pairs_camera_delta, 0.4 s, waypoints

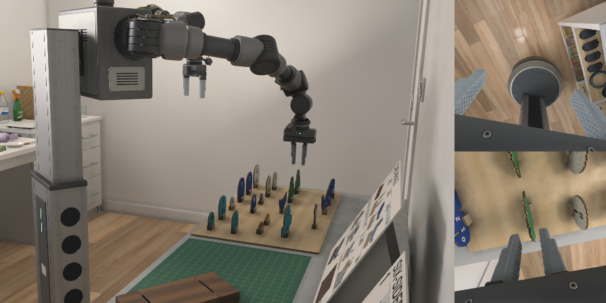R 259 35 1830, -3 98 20, -95 -9 31, 24. L -136 -236 2061, -3 98 20, 59 18 -79, 110. Base. Camera 515, 3 -98 -20

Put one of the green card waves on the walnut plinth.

R: position x=-2 y=+41 z=+6 | L: position x=+0 y=+0 z=+0 | base forward=+0 left=+0 turn_left=+0.0
